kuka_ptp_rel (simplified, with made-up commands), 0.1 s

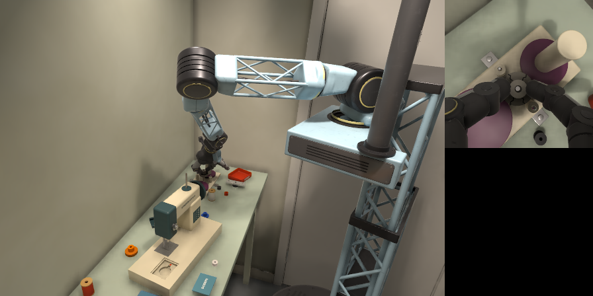R joints -50 82 -46 115 144 28 12, 696 2 81, 44 -25 -86, -40 -92 7, 16, tips 0 -21 175, 30 108 170, 0 18 177, -30 116 164. Torso joints 765. Camera -188 999 817, 56 -72 -42, -78 -63 3

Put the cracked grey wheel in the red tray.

PTP_REL {A1 0.12, A2 -0.66, A3 -0.40, A4 1.14, A5 -0.12, A6 0.35, A7 -0.03}
GRIP(1.1)
SET_middle({middle_x 0.0, middle_y -1.3, middle_z -0.1})
SET_ring({ring_x 0.0, ring_y -2.2, ring_z 1.1})
